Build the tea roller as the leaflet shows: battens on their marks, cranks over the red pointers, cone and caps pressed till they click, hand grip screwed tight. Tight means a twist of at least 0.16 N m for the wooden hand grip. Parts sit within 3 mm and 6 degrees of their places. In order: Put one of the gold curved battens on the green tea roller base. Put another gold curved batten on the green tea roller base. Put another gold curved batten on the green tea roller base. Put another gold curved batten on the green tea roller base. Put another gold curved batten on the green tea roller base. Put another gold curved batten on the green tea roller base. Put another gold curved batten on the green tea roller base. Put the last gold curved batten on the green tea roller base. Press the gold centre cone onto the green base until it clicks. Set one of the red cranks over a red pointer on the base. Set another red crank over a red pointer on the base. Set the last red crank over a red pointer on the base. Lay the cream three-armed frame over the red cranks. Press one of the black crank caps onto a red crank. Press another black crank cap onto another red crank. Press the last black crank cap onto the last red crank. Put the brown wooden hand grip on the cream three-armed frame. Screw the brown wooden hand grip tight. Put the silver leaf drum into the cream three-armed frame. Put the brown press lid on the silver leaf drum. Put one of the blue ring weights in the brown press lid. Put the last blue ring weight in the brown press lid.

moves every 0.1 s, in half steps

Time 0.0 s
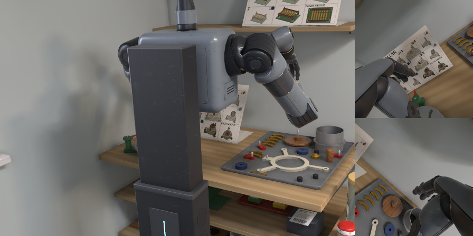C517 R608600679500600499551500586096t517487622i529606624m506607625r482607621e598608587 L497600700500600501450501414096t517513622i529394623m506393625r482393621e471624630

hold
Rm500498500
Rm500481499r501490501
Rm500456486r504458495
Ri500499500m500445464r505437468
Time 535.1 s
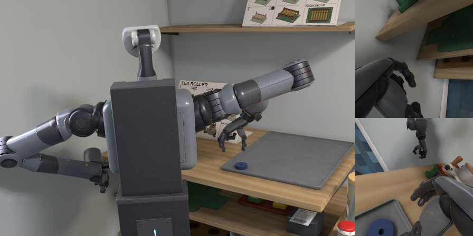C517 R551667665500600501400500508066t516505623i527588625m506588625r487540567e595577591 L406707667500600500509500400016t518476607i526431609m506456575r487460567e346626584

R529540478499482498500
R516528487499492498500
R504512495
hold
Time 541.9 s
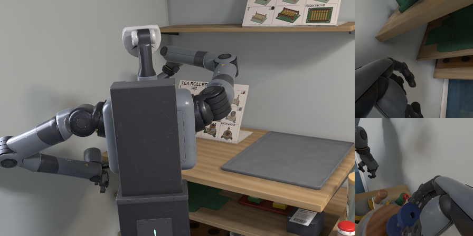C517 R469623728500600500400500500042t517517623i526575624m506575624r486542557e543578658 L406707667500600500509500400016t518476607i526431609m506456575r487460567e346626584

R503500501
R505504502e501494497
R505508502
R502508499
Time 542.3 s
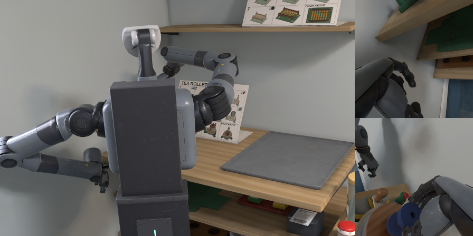C517 R470624728500600500400500500042t517517623i526575624m506575624r486542557e543578658 L406707667500600500509500400016t518476607i526431609m506456575r487460567e346626584

R501514497
R502518499
R500518500
R499516498
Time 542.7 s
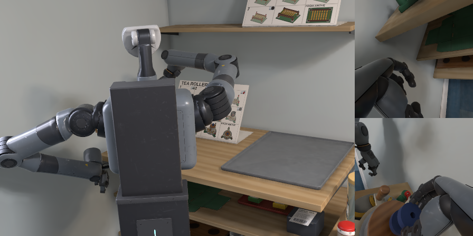C517 R470628728500600500400500500042t517517623i526575624m506575624r486542557e544579658 L406707667500600500509500400016t518476607i526431609m506456575r487460567e346626584

R499516498
R502516499
R500516500
R500516500
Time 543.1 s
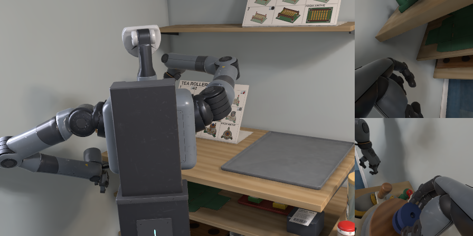C517 R470632728500600500400500500042t517517623i526575624m506575624r486542557e544581658 L406707667500600500509500400016t518476607i526431609m506456575r487460567e346626584

R499516498
R499514498
R502508499
hold
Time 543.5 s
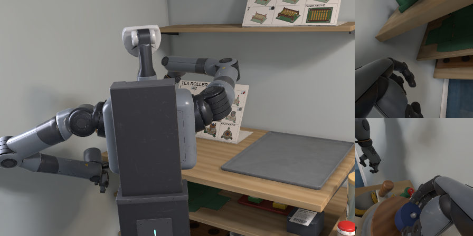C517 R470635728500600500400500500042t517517623i526575624m506575624r486542557e545583659 L406707667500600500509500400016t518476607i526431609m506456575r487460567e346626584

hold
R500502500t501514498i500493499m500494499
Rt500505500i500498500m500498500
Rt500499500i500501500m500501500
Rt500499500i500501500m500501500
Rt500498500i500502500m500502500
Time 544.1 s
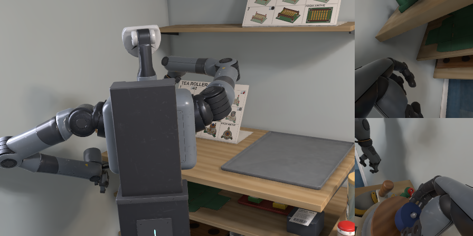C517 R470635728500600500400500500046t516515624i526577625m506577625r486542557e545583659 L406707667500600500509500400016t518476607i526431609m506456575r487460567e346626584

Rt500498500i500502500m500502500
Rt500495500i501506500m500506500r500499502
Rt500491500i501510500m500510500r500499505
Rm500509500r500498506
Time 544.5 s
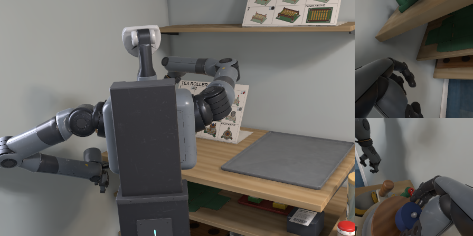C517 R470636728500600500400500500060t516508624i527585625m506585625r487541560e545583659 L406707667500600500509500400016t518476607i526431609m506456575r487460567e346626584

Rr500499506
Rr500499505
hold
R500498500r500500502
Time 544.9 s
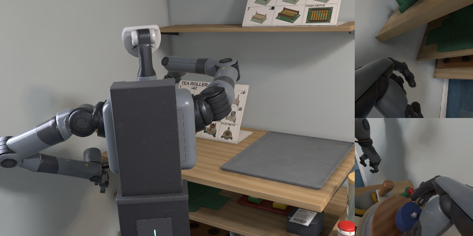C517 R470635728500600500400500500066t516505624i527588625m506588625r487540566e545583659 L406707667500600500509500400016t518476607i526431609m506456575r487460567e346626584

R500486500
R500468500
R504450498e499474494
R512438494t501498500i500503500m500503500e506468490
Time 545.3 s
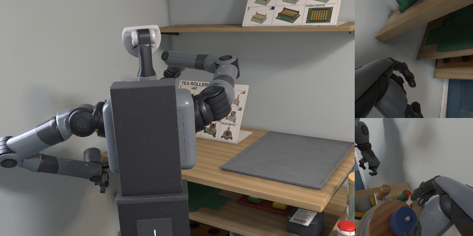C517 R470627728500600500400500500067t516505624i527588625m506588625r487540566e544580658 L406707667500600500509500400016t518476607i526431609m506456575r487460567e346626584

R538438483500502500500t501492500i501509500m500509500e536466477
R563446470500506500500t501487500i501514500m500514500
R582458463500508500500t500485498i501515499m500516500
R587468460498508501500t500490498
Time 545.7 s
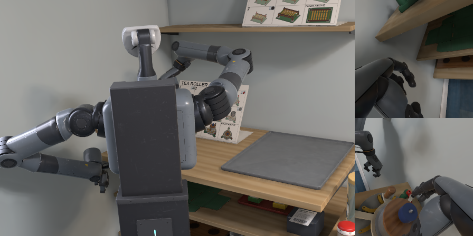C517 R485616721500600501400500505096t517491623i529604624m506604625r487540566e557573651 L406707667500600500509500400016t518476607i526431609m506456575r487460567e346626584

R589476459498508501500
R588482457498508501500e571486441
R590488456497508499500e565488438
R591492458499508498500e559496436
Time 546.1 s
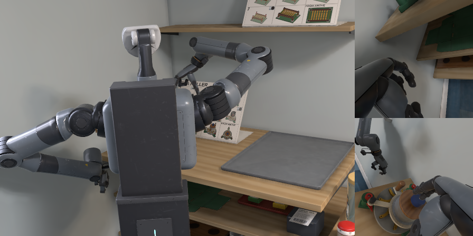C517 R504613712500600501401500511096t517487622i529606623m506607625r487540566e573571638 L406707667500600500509500400016t518476607i526431609m506456575r487460567e346626584

R591500458498508501500e555502436
R589506459498508501500e549502434
R577512465499506498500
R561520471499504498500
